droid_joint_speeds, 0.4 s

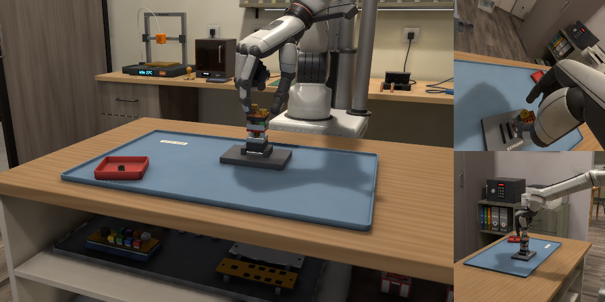R joints -15 10 103 -61 56 63, 679 47 135, 8 -6 -99, 80 -60 10, 27, tips 21 32 176, 22 101 178, 9 61 105, -14 57 94, -30 55 85. Torso joints 372. Base. Camera 1500 342 312, -87 -40 -30, -42 91 1

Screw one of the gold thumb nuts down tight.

[0.00, -0.01, 0.01, 0.00, 0.00, 0.00, 0.83, 0.001, 0.011, 0.000, 0.000, -0.013, 0.000, 0.000, 0.000, 0.000, 0.000, 0.000, 0.000, 0.000, 0.000, 0.000, 0.000, 0.000, 0.000, 0.000]
